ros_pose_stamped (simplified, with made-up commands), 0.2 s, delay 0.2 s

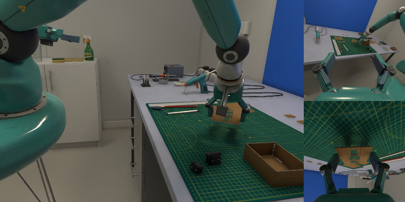R 484 -525 66, 48 9 -87, -18 98 0, 80. L 398 70 278, 30 -95 -8, -92 -31 25, 96. Camera -141 -675 299, 79 53 -30, 56 -83 2
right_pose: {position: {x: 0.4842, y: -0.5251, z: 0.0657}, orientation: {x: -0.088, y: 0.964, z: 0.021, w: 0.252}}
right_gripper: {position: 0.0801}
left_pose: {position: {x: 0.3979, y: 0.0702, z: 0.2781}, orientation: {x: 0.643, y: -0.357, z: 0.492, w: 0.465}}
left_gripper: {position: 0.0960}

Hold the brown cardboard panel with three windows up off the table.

right_pose: {position: {x: 0.4761, y: -0.4893, z: 0.0878}, orientation: {x: -0.207, y: 0.950, z: 0.045, w: 0.231}}
right_gripper: {position: 0.0764}
left_pose: {position: {x: 0.4152, y: 0.0028, z: 0.2579}, orientation: {x: 0.647, y: -0.452, z: 0.443, w: 0.424}}
